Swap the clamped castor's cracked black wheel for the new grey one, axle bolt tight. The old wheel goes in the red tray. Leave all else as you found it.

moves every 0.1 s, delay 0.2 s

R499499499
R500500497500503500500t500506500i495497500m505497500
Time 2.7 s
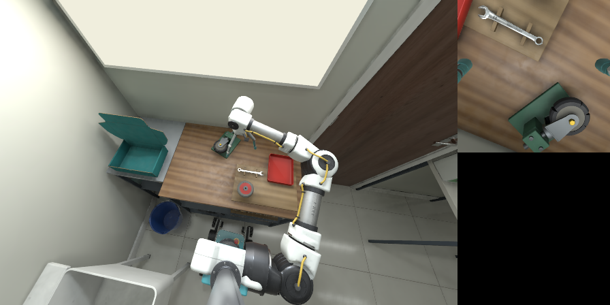C560 R514690371500600500403500523175t500404700i583548700m417548700e583630311

R503502495500508500500t500512500i490494500m510494500
R505503493500512500500t500511500i490494500m510494500
R507504492500513500500t500511500i491495500m509495500
R507504491500514500500t500511500i490495500m510495500
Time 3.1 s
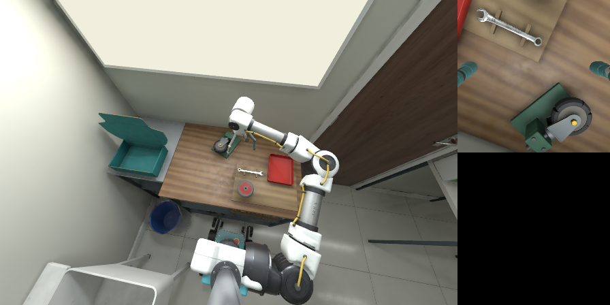C560 R516690370500600500405500530156t500415700i573542700m427542700e585630311

R507504491500514500500t500511500i491495500m509495500
R507504491500515500500t500511500i491495500m509495500
R507504491500514500500t500511500i491494500m509494500
R507504491500514500500t500511500i491494500m509494500
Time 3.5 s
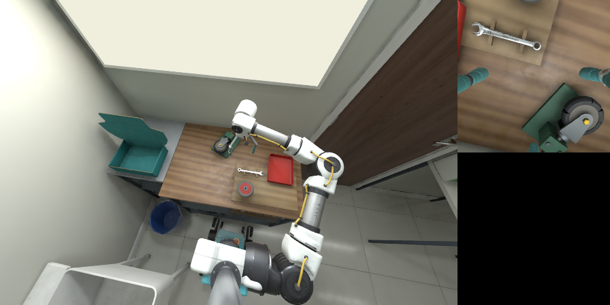C560 R518692367500600500412500547125t500432700i560535700m440535700e588631309

R507504492500514500500t500511500i490494500m510494500
R506504492500515500500t500511500i490495500m510495500
R507505492500515499500t500511500i490495500m510495500e509499495
R507504491500514499500t500512500i490494500m510494500e509497494
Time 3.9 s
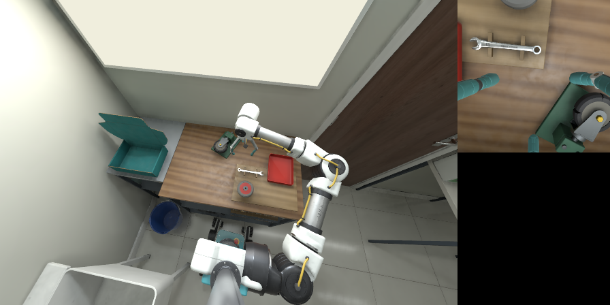C560 R521694365500600500421499561095t500447700i547527700m453527700e592631307

R507504491500514500500t500512500i490494500m510494500
R507504491500514500500t500512500i490494500m510494500
R507504491500515500500t500512500i489494500m511494500
R507504491500514500500t500513500i489494500m511494500
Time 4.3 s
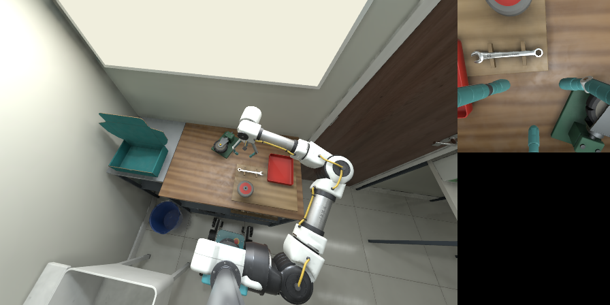C560 R524696363500600500431500572068t500462700i536521700m464521700e596631305

R506504491500514500500t500511500i489494500m511494500
R507504492500514500500t500506500i495497500m505497500
R507504492499514500500i495497500m505497500
R507504492499515500500t500506498i493496498m507496498
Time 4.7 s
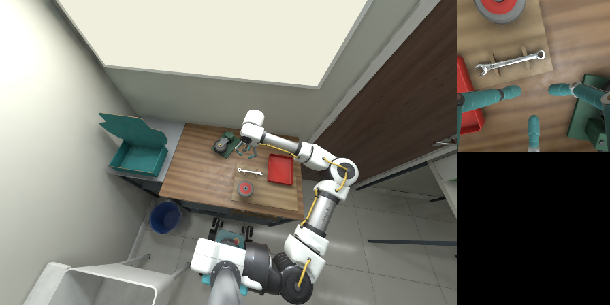C560 R526698360500600500444500583039t500476700i523513700m477513700e599631304

R507504491500515500500t500501500i498499500m502499500
R506504491500515500500t500499500
R507504491500514500500
R507504491500514500500e509498493
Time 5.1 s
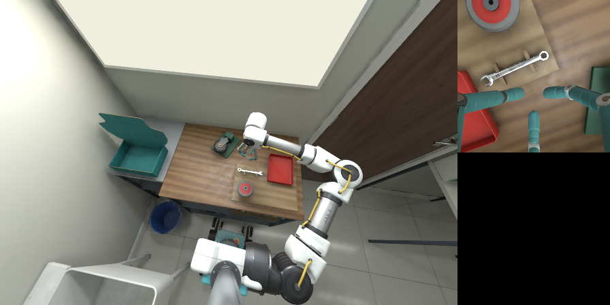C560 R529700357500600500461500592033t500477699i520512700m480512700e602631301

R507504491500514500500
R507504492500514500500
R507504492500514500500
R507505492500514500500
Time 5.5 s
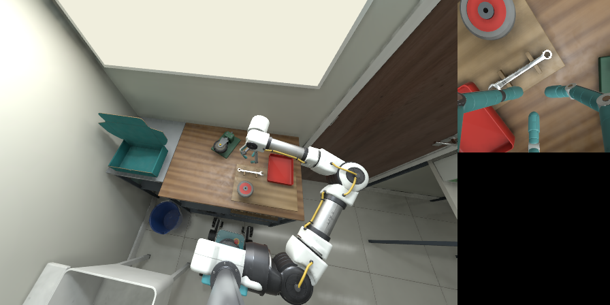C560 R532701354500600500477500597034t500477699i520512700m480512700e605630299

R507505491500515500500
R507506491500515500500
R507506491500515499500
R506508491500514499500
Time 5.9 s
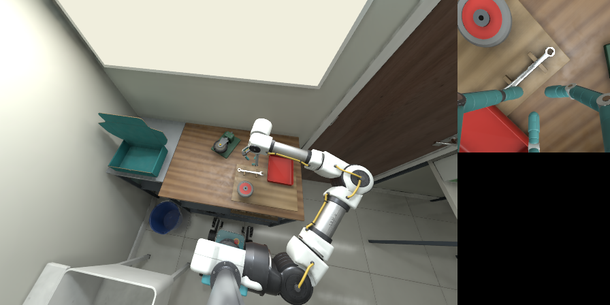C560 R535703352500600500492500600034t500477699i520512700m480512700e608631296

R506510492500513500500
R505510493500511500500
R504509494500509500500
R503509496500507500500
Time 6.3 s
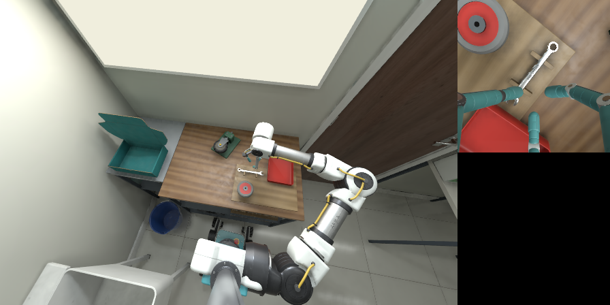C560 R537706349500600500507500600034t500477699i520512700m480512700e610632294

R502509496500506500500
R501510497500505500500
R501511497
R500511498500502500500e502504499
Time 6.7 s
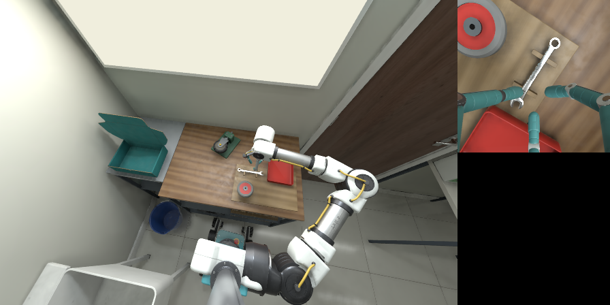C560 R538709348500600500515500599034t500477699i520512700m480512700e612633294

R500512498500502500500
R499512499
R499512499
R499512499
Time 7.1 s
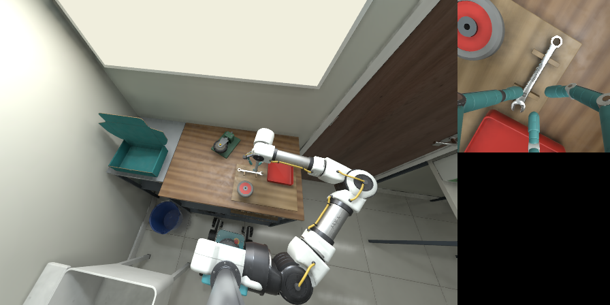C560 R539714348500600500518500598034t500477699i520512700m480512700e612635294

R499512499
R498512499
R498512499
R499512499
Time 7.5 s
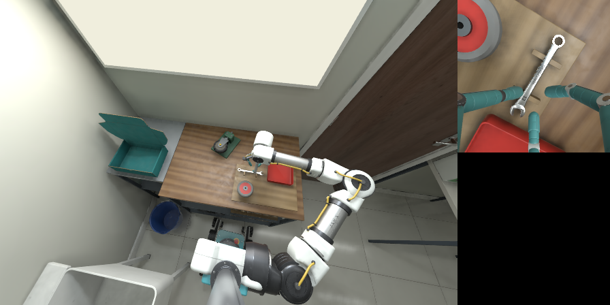C560 R539719348500600500518500598034t500477699i520512700m480512700e613638294

R499512499
R499509499
hold
hold
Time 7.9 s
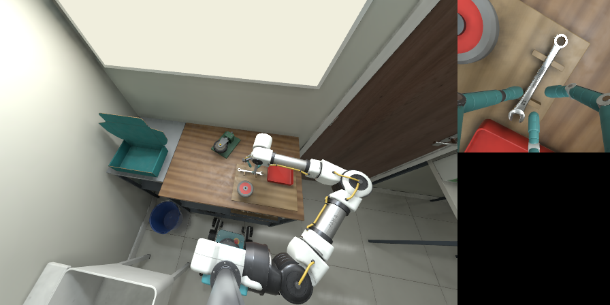C560 R539723348500600500518500598034t500477699i520512700m480512700e613640295

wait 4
R498498499
hold
hold
hold
R496508500500499499500
R493517502
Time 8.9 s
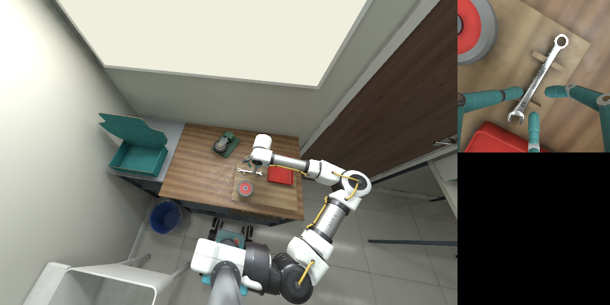C560 R538723348500600500518500598034t500477699i520512700m480512700e613640295

R492524502
R493524502500499500500e497512505
R496522501e500510502
R498519500
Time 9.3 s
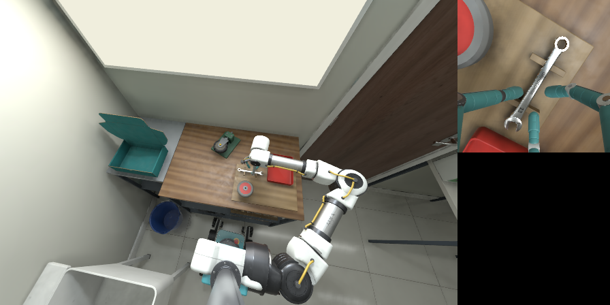C560 R537729348500600500517500599034t500477699i520512700m480512700e611644297

R499515500
R499510499
R499506499
hold
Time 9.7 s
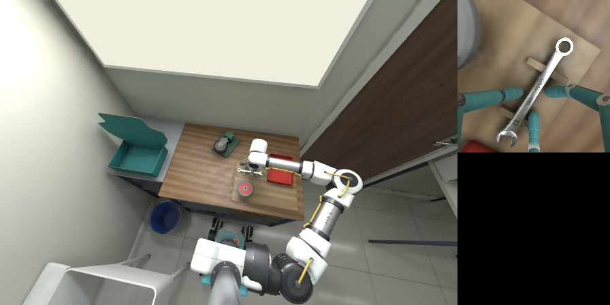C560 R536735348500600500516500599034t500477699i520512700m480512700e610646298

hold
R499496499
R499493499
R499492499
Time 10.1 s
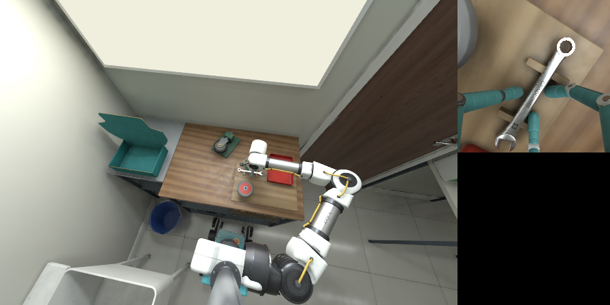C560 R536736349500600500516500599034t500477699i520512700m480512700e610646298

hold
hold
hold
hold
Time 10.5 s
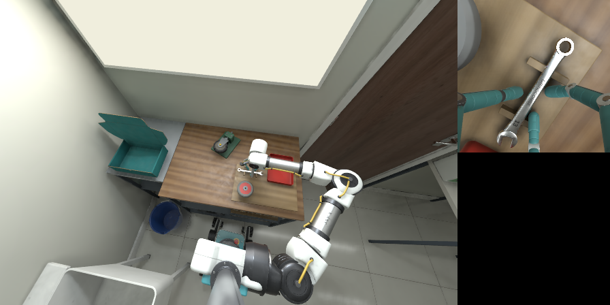C560 R536734348500600500516500599034t500477699i520512700m480512700e610645297

Rt500505500i495497500m505497500
Rt500510500
Rt500504500i495497500m505497500
Rt500504500i495497500m505497500
Rt500503499i495497498m505497498
Rt500509497i490494496m510494496
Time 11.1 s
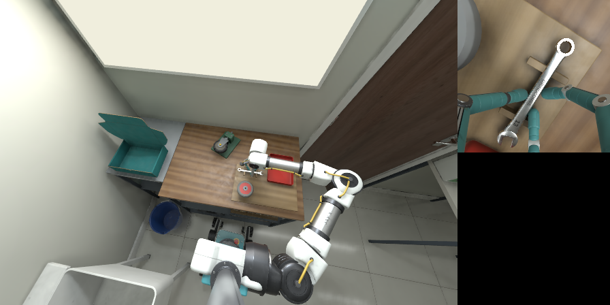C560 R536734348500600500516500599022t500483699i515509700m485509700e610645297

Rt500510496i489493495m511493495
Rt500510497
Rt500510497i495493498
Ri495493498
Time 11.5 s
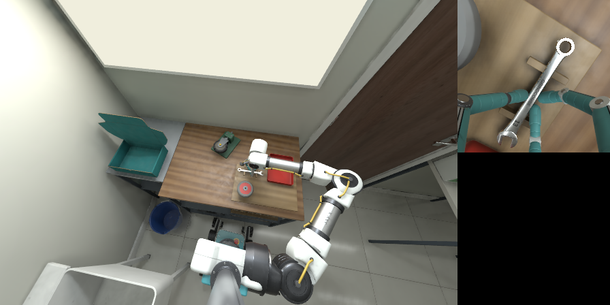C560 R536734348500600500516500599010t500485699i507507697m493507697e610645297

hold
hold
R499494500
R499488500
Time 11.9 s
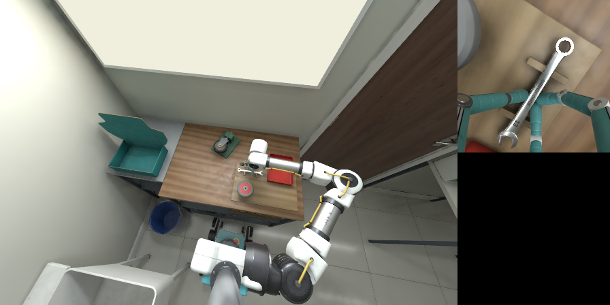C560 R536734348500600500516500599010t500485699i506507697m494507697e610645297

R499481500
R498476499
R498467499500499500500
R495460500500496500500e499479497
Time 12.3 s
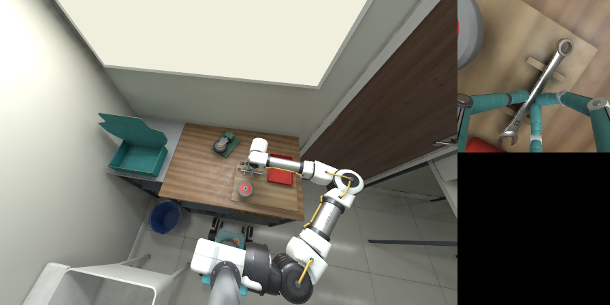C560 R536731349500600500516500599008t500487698i505507697m495507697e611643297

R488459503500487499500
R478466506500476499500
R466476511500461498500
R457484514499450498500
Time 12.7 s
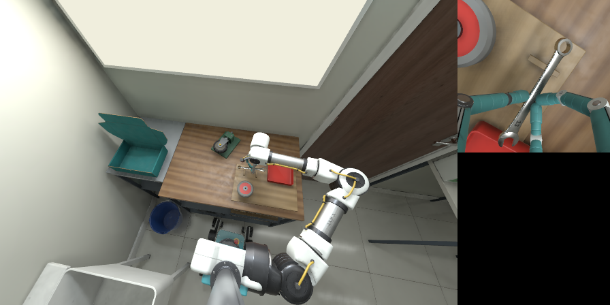C560 R533717350500600500504500600008t500487698i505507697m495507697e608636298

R452488516499443498500e460499527
R449491517499441498500e456500527
R449491517499439498500e455502525
R449492516499439498500e454503523
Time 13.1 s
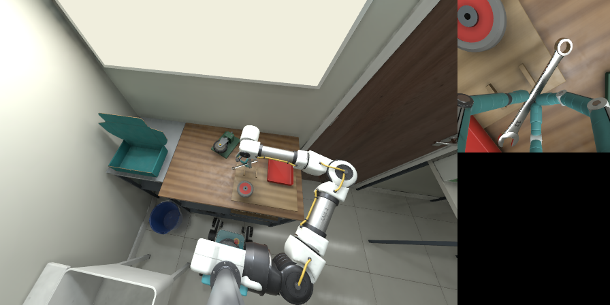C560 R521713354502600500453501588008t500487698i505507697m495507697e594636307

R449491516499439498500e452503521
R450491516499440498500e451503519
R454493515499445498500e456504515
R461497512498453498500e461506512
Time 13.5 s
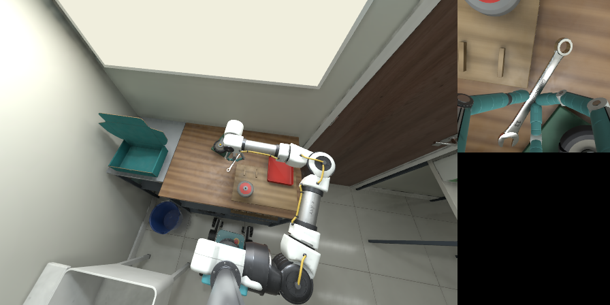C560 R502710361505600501404504528008t500487698i505507697m495507697e578636315

R474504508499467499500e474507508
R485511504
R494511501500492500500
hold
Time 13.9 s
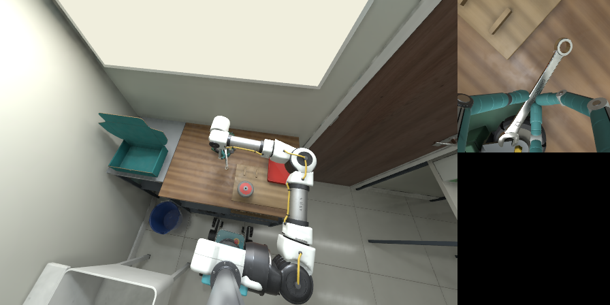C560 R493711364506600501401506486008t500487698i505507697m495507697e568638318

hold
hold
hold
hold
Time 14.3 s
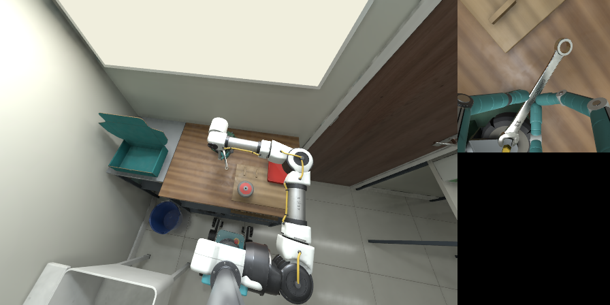C560 R492713365506600501402506482008t500487698i505507697m495507697e568639318

R505501497500508500500
R512502494500517500500
R521503492500527500500
R527503490500534500500
R530504489500538499500
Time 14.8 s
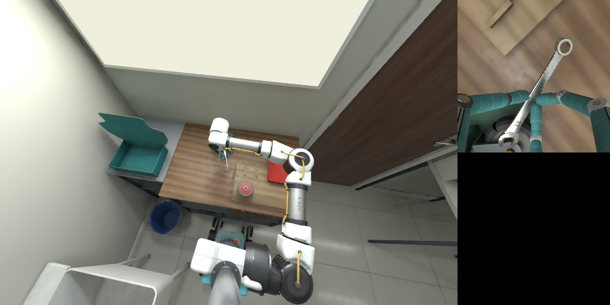C560 R495714364506600501400506493008t500487698i505507697m495507697e572640317

R531504488500539499500e529497490
R531504488500539499500e529496489
R531503488500540500500e530497488
R531504488500540500500e530498487
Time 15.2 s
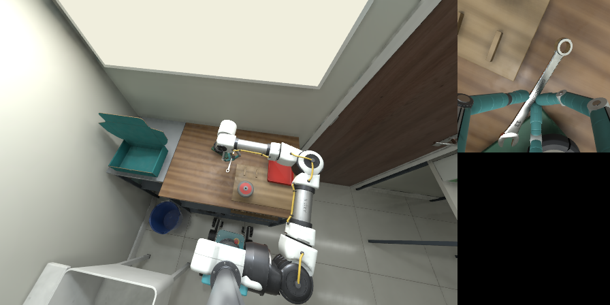C560 R505715360506600498407506536008t500487698i505507697m495507697e581639314

R532504488499540500500
R532504488499540500500
R531504487500540499500
R531505488500540499500
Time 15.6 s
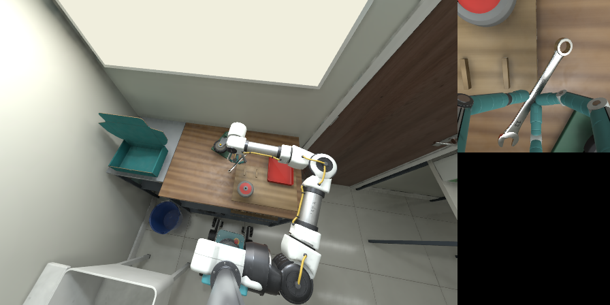C560 R516717356504600496433506574008t500487698i505507697m495507697e591638309

R531504488500540499500
R532504488500540500500e530499480
R531505488500539500500e530500479
R527510489500535500500e526502481
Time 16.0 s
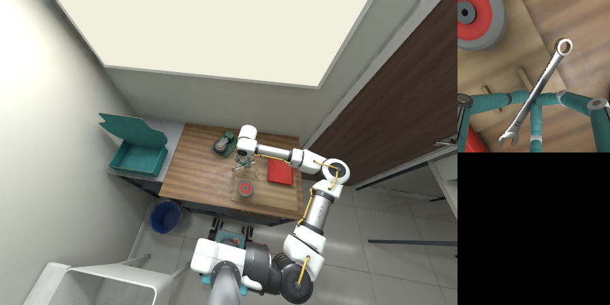C560 R527719352502600494474506596008t500487698i505507697m495507697e601639304

R522517490500528499500
R514523494500518499500
R506526496500509500500
R501526498500504500500
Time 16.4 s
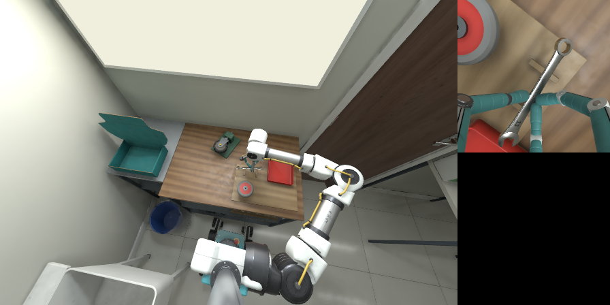C560 R536725349500600494514506599008t500487698i505507697m495507697e608640299

R499522499
R499516499
R499511499
R499506500
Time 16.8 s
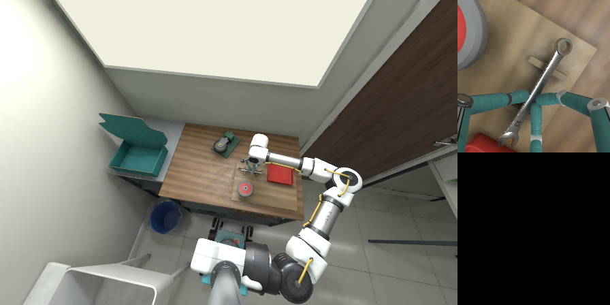C560 R536732349499600494518506598008t500487698i505507697m495507697e609645299

hold
hold
Rt500508498
Rt500504499i501497500m499497500
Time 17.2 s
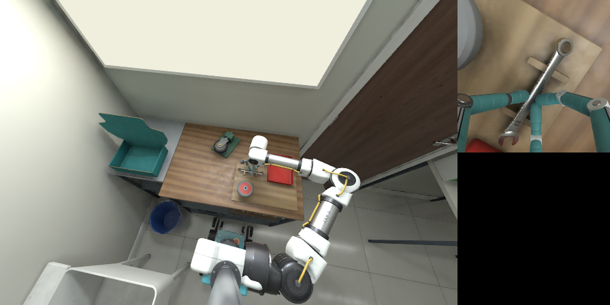C560 R537734349500600494518506598008t500486698i505506697m495507697e609646299

Rt500496500i509502501m491502502
Rt500491501i514505503m486505503
Rt500492501i515506503m486506503
Rm492504501
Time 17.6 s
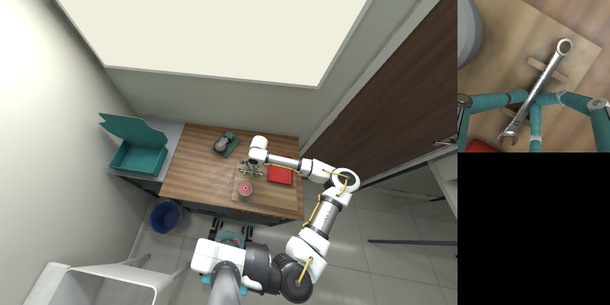C560 R537734349500600494518506598015t500483699i510507697m490507698e609646299

Ri503501500m497501500
hold
Ri499500500
Rm501500500
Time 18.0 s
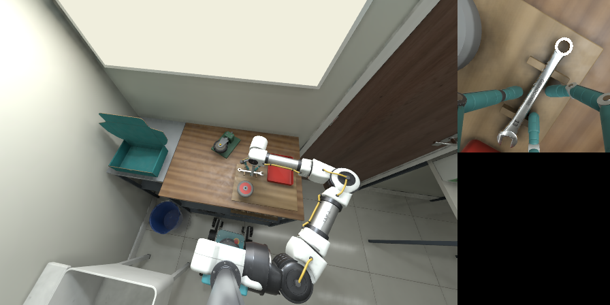C560 R537735349500600494518506598034t500477700i520512700m480512699e609646299

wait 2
R499499498504500500500
R499500498506499499500
R499500497506499499500
R499499498
R499499499
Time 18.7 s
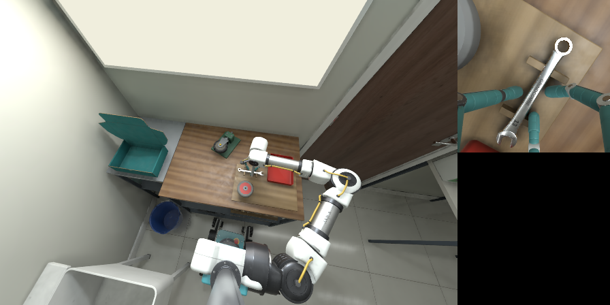C560 R537735349500600499517501599034t500477700i520512700m480512699e610646298

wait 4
R499500499
hold
hold
hold
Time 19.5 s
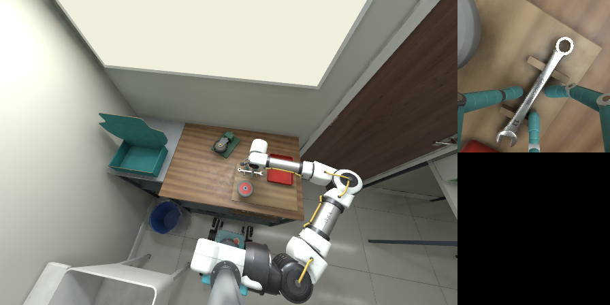C560 R537735349500600500517500599034t500477700i520512700m480512699e611646297

Rt500504500i497498500m502498500
Rt500506500i495497500m507496500
Rt500506500i495497500m504497500
Rt500506500i495497500m504498500
Rt500503499i497498499m502499499
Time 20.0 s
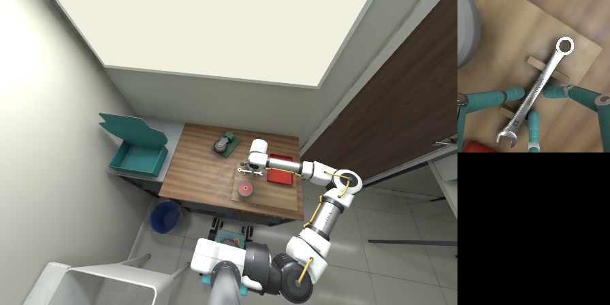C560 R537735349500600500517500599024t500482700i516510700m484509699e611646297

Rt500506497i492495497m508495497
Rt500510496i488493495m512492495
Ri490493496
hold
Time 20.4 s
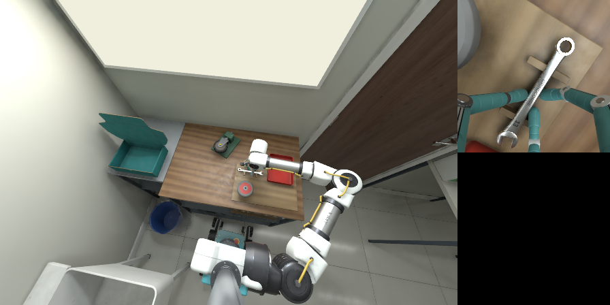C560 R537735349500600500517500599015t500485699i510508698m489508698e611646297

Rt500508498i496495498m505495498
Rt500505499i496497499m505497499
hold
Rt500504499m504497499
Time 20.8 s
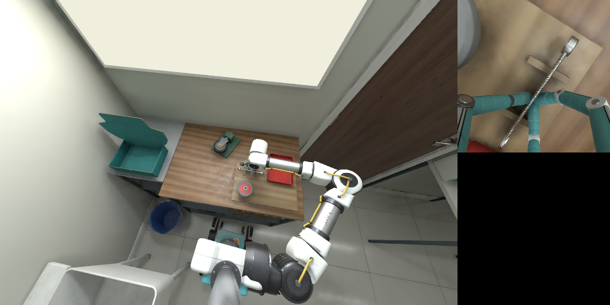C560 R537735349500600500517500599001t500491697i505503696m495503696e611646297

Rt500502500i498499500m502499500
Rt500500501i500500501m500500501
Rt500499501i501501501m499501501
Rt500493501i506504501m494504501
